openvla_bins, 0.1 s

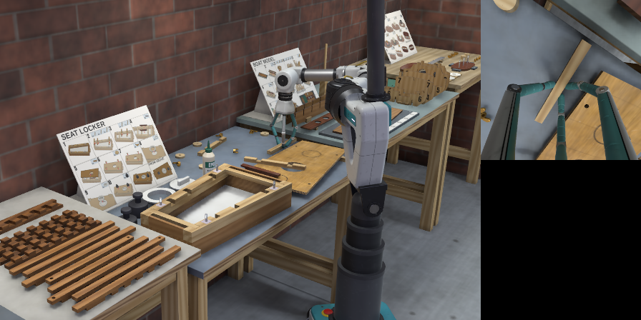R 185 -67 2712, -1 93 37, 81 23 -54, 22, tips 0 -20 200, 12 9 199, -15 10 198. Base. Camera 971, 1 -93 -37

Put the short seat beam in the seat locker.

126 115 117 128 123 126 11 128 128 128 128 128 128 128 128 128 128 128 128
